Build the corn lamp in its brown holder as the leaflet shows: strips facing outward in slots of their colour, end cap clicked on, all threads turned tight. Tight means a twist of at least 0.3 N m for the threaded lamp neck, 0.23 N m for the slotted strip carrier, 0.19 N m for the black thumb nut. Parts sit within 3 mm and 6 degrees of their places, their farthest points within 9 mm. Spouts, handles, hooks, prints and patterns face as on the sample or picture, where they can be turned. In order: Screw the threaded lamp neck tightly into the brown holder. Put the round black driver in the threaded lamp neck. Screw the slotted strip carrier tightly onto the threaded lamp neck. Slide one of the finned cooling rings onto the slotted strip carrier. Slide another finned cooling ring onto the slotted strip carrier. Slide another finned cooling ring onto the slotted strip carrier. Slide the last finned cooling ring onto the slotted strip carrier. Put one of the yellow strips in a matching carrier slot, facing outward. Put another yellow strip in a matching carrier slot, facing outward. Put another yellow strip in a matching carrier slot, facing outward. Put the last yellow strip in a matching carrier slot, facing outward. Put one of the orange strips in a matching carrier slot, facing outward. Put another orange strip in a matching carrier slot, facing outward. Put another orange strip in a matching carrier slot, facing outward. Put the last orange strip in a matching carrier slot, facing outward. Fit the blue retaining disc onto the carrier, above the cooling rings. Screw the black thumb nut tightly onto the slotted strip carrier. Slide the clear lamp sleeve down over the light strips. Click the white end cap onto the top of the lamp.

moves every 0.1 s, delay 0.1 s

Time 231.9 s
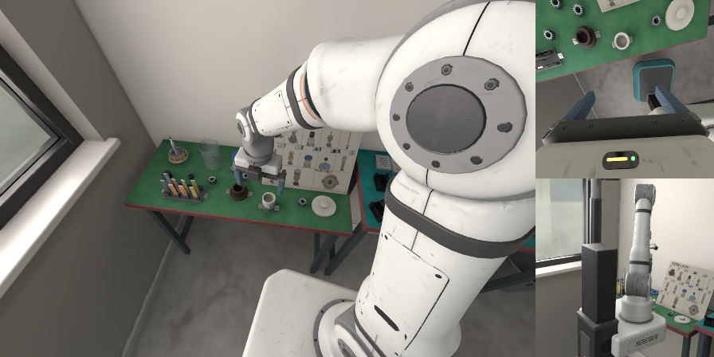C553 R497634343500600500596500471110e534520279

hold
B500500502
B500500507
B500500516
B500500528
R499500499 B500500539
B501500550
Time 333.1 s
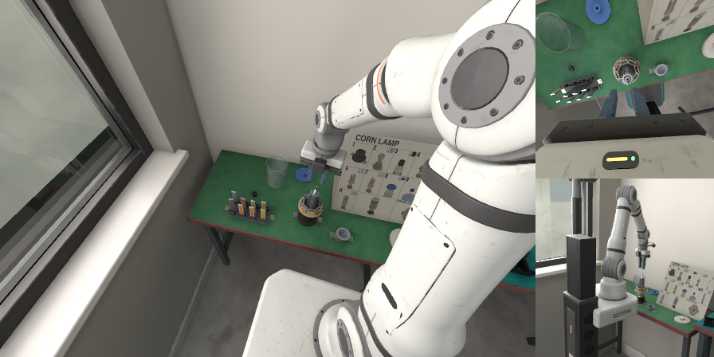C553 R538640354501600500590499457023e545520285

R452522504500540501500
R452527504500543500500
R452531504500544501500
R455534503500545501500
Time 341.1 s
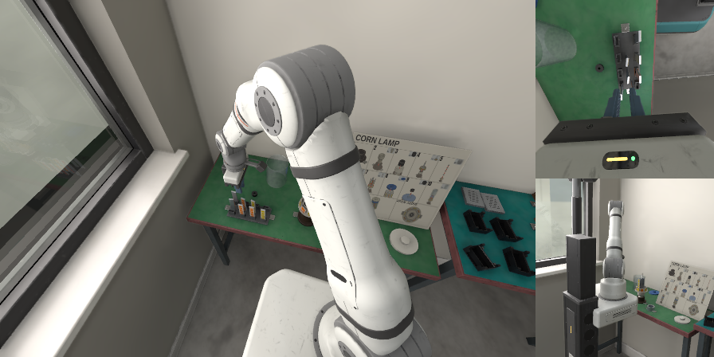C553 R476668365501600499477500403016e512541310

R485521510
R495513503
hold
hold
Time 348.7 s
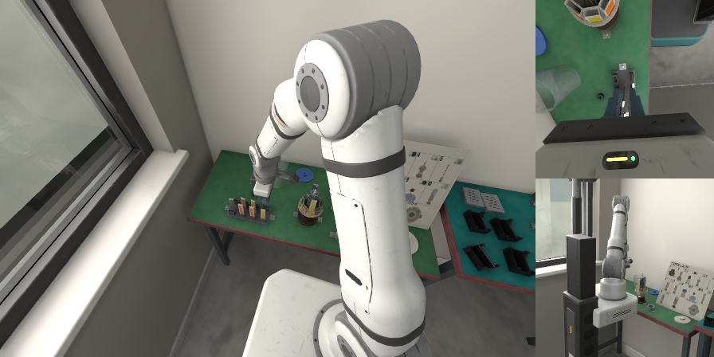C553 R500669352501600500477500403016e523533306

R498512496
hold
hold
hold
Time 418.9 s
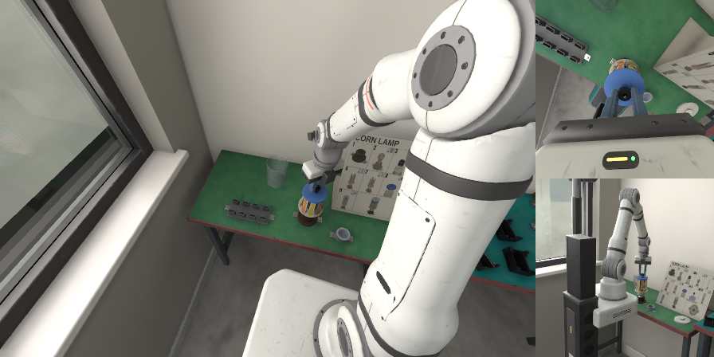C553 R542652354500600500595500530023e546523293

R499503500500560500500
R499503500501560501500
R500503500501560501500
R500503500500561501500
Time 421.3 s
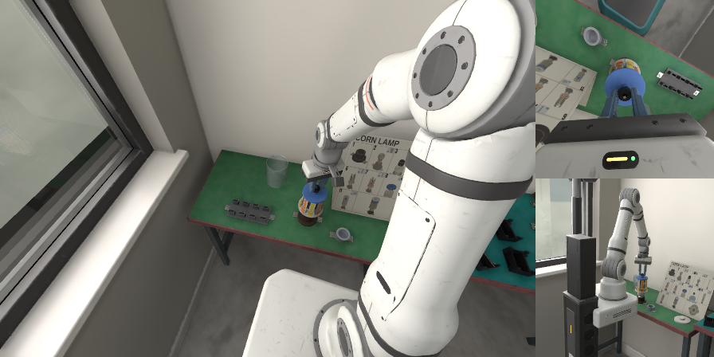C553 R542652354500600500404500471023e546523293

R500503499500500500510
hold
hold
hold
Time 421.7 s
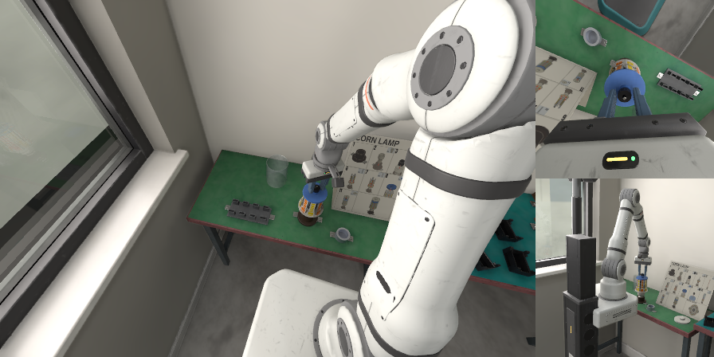C553 R542653354500600500404500471033e546523293

R500500500500495500500
R500500500500475500500
R500500500500454500500
R500499500500443500500
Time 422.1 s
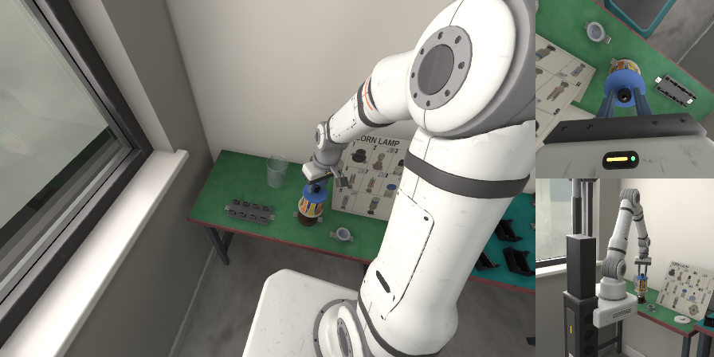C553 R542653354500600500413500450033e546523293

R500499500500441500500
R500499500500441500500
R500500500500441500500
R500499500500441500500
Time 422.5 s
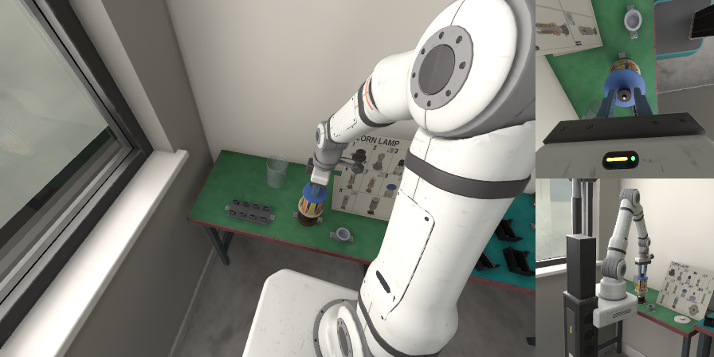C553 R542653354500600500477500403033e546523293

R500500500500441499500
R500500500500441499500
R500500500500440500500
R500499500500440500500
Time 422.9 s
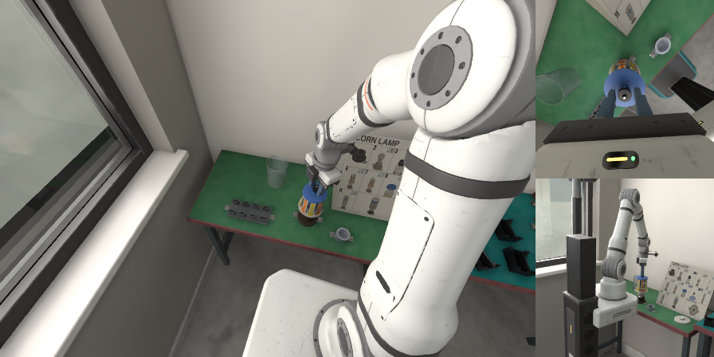C553 R542653354501600500557500418033e546523293

R500499500500441500500
R500500499500441500500
R500500500500441500500
R500500500500441499500
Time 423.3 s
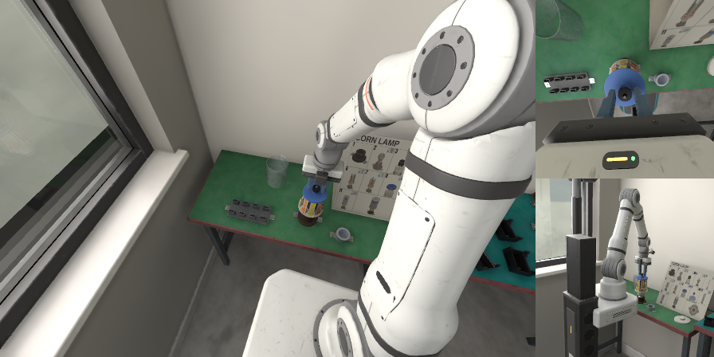C553 R542652354500600500599500487033e546523293

R500499500500441499500
R500499500500441500500
R500499500500441500500
R500500500500440500500
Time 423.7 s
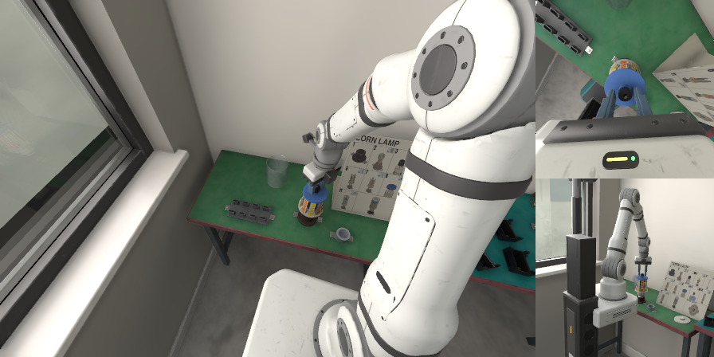C553 R542652354500600500577500564033e546523293

R500500500500440499500
R500500500500441499500
R500499500500441500500
R500499500500441500500
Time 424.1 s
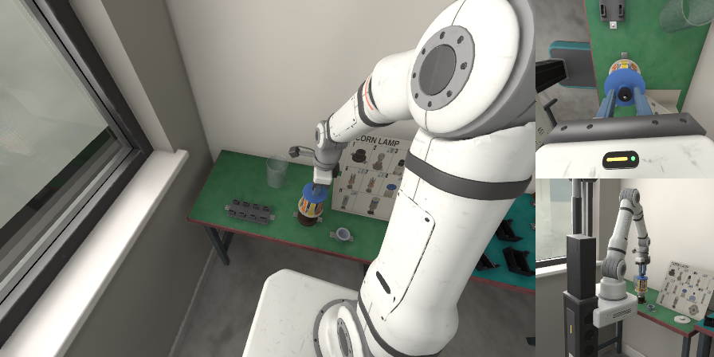C553 R542652354501600500504500600033e546523293

R500500500500441500500
R500500500500441499500
R500500500500440500500
R500499500500440500500
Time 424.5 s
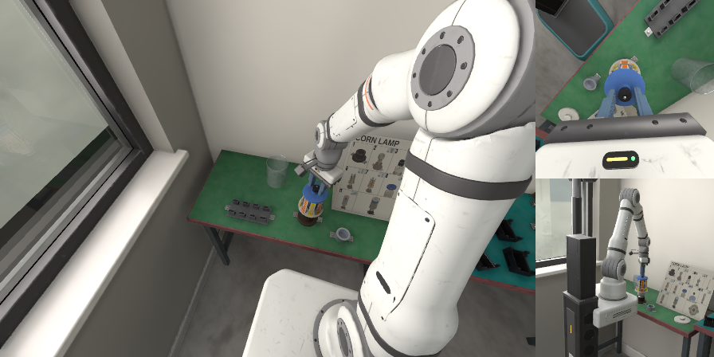C553 R542652354501600500429501570033e546523293

R500499500500446500500
R500500500501466500500
hold
R500500499500498500500
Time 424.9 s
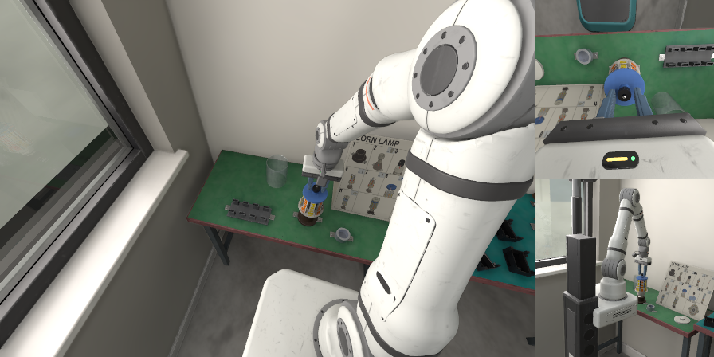C553 R542652354500600501401500516033e546523293

R500499499500500500468
hold
R500500500500501500500
hold
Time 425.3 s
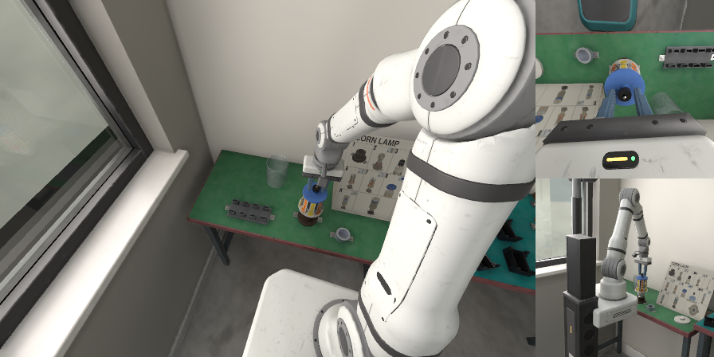C553 R542652354500600501401500516028e546523292

hold
hold
R500500500500505500500
R500500500500525500500
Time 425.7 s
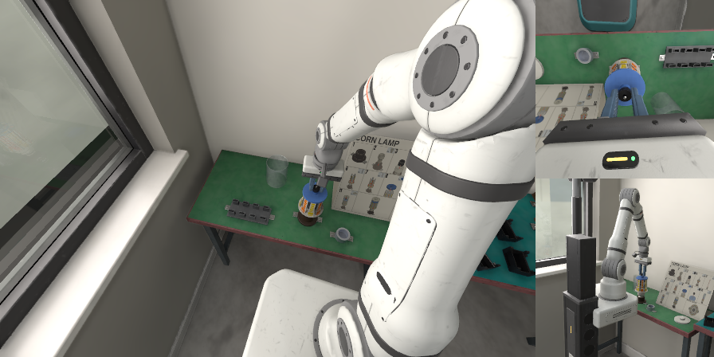C553 R542652354500600501401500517023e546523292

R500500500500546500500
R500500500500557500500
R500500500500559501500
R500500500500560501500
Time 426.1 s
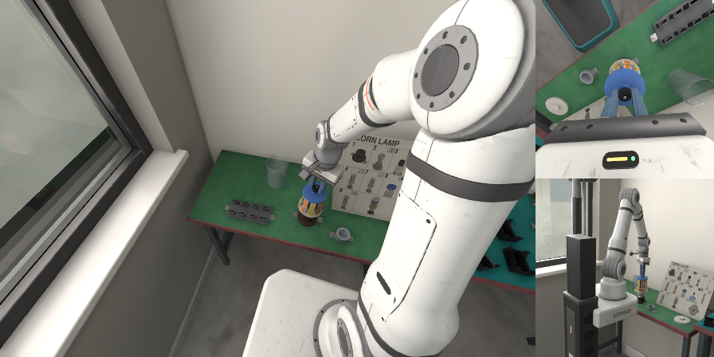C553 R542652354501600501430500572023e546523292

R500500500500560501500
R500500500500560501500
R500500500500559501500
R500500499500559501500
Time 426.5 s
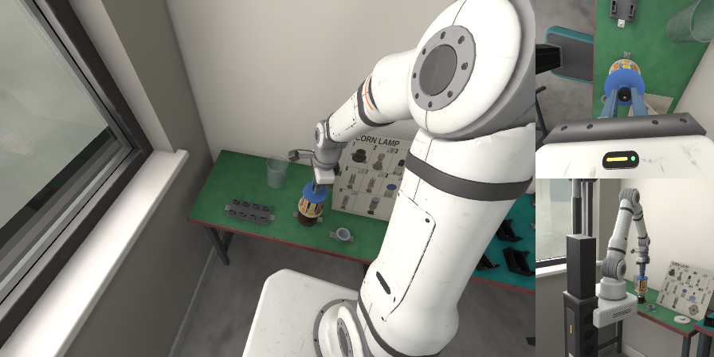C553 R542652354501600500507500600023e546523293

R500500499501560501500
R500501499501560501500
R500501499501560501500
R500500499500560500500
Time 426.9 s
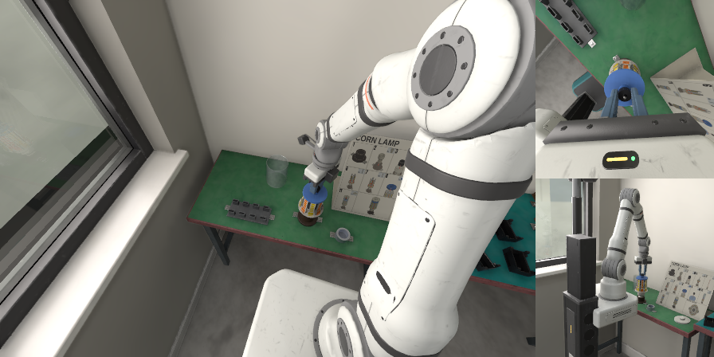C553 R542652354500600500578500562023e546523293

R500500498500560500500
R500500498500559500500
R500500498500559501500
R499500498500559501500
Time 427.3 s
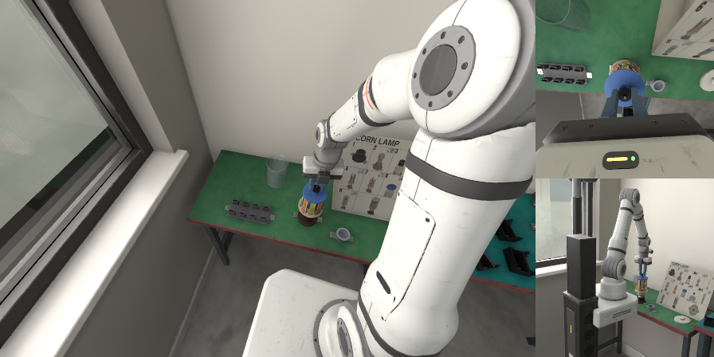C553 R542652354500600500599500484023e546523293

R499500498500560500500
R499500498500560501500
R499500499500560501500
R499500499500560501500
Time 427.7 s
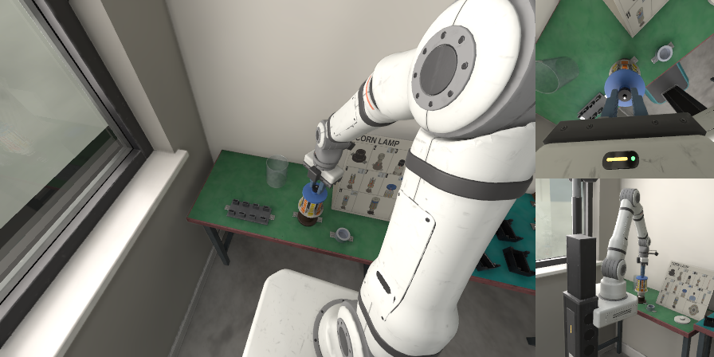C553 R542652354500600500554500416023e546523293

R499500499501559501500
R498500499501559501500
R498500499500560501500
R499500500501560501500
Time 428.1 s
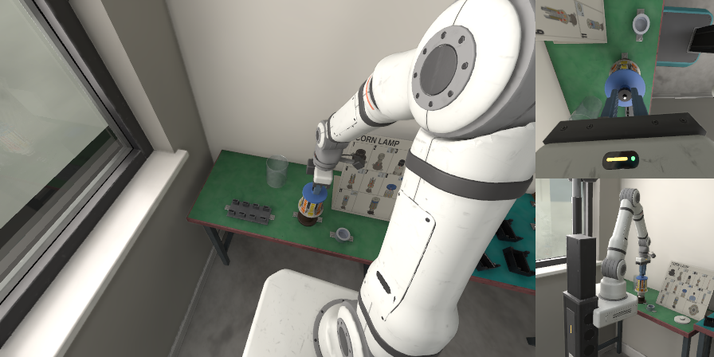C553 R542652354500600500474500403023e546523293

R499500500501560500500
R499500500501559500500
R499500500501554500500
R499500500501534500500
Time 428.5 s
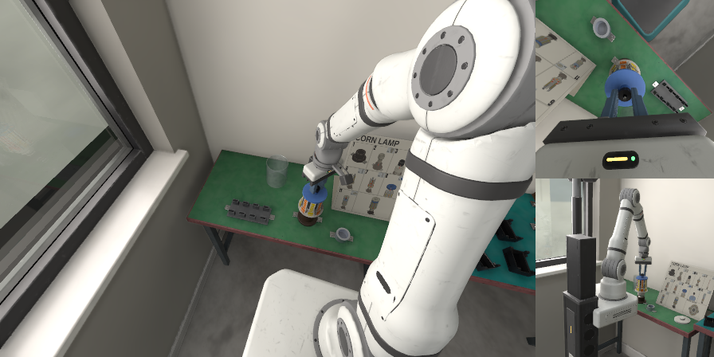C553 R542652354500600500411500454023e546523293

hold
R499500500501502500500
hold
R499500500501500500510
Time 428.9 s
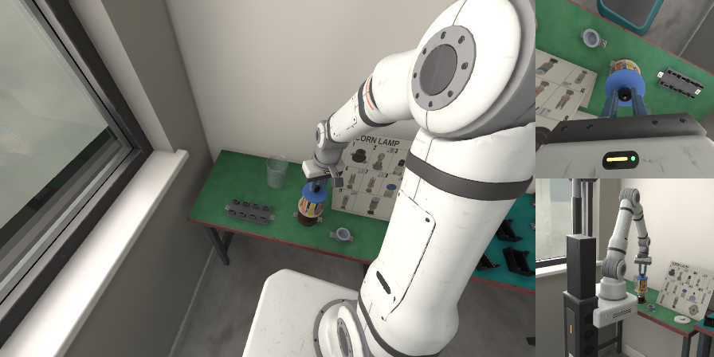C553 R542652354500600500404500474023e546523293

hold
hold
R500500500
R501500500500494500500
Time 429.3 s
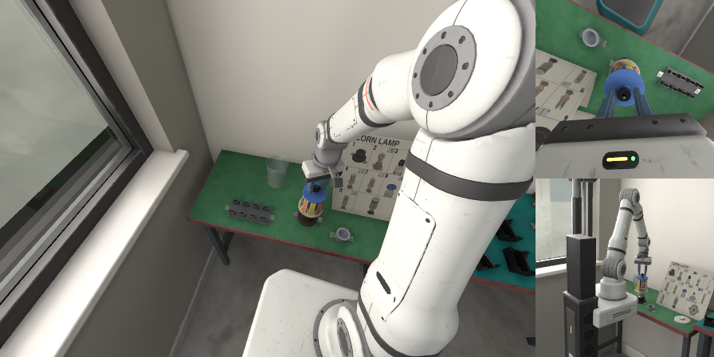C553 R542652354500600500404500474033e546523293

R500500500500474500500
R500500500500454500500
R500500500500443500500
R500500500500441499500
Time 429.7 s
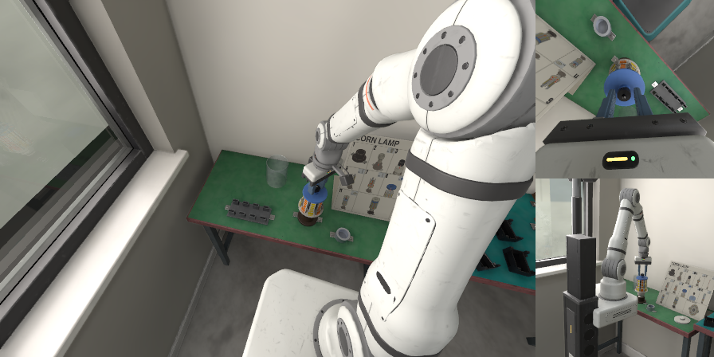C553 R542652354500600500423500436033e546523293

R500500500500441499500
R500500500500440500500
R500500500500440500500
R500500500500441500500
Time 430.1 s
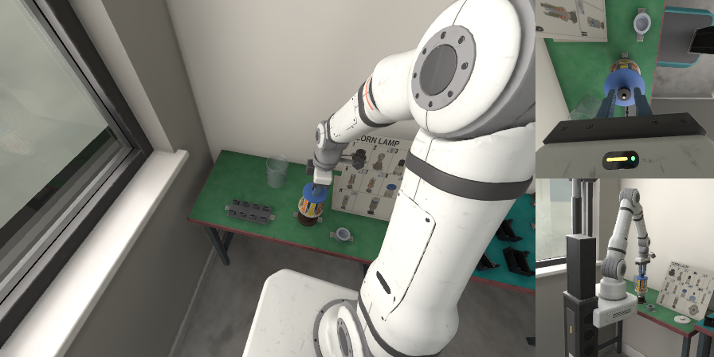C553 R542652354500600500496500400033e546523293

R500499500500441499500
R500499500500440499500
R500500500500440500500
R500500499499440500500
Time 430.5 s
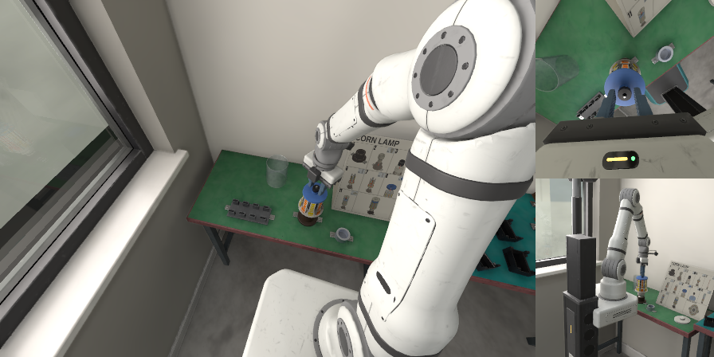C553 R542652354500600500572500430033e546523293

R500500500500441499500
R500500500500441499500
R500500500500441500500
R500500500500440500500
